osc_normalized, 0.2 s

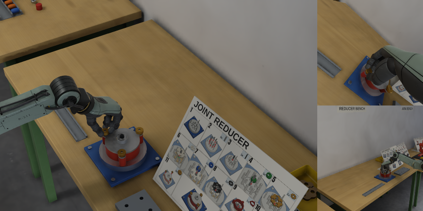R 497 226 914, -1 0 -100, 80 60 -1, 12, tips 14 42 147, 32 71 149, 8 75 149, -13 52 67. Base. Camera 616 -889 1975, 4 75 -66, 100 -5 0

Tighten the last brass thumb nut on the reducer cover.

[0.005, 0.001, -0.005, -0.008, -0.012, -0.317, 1.00, 0.011, -0.010, 0.005, -0.001, 0.014, 0.006, 0.000, 0.000, 0.000, 0.000, 0.000, 0.000, 0.000, 0.000, 0.000]
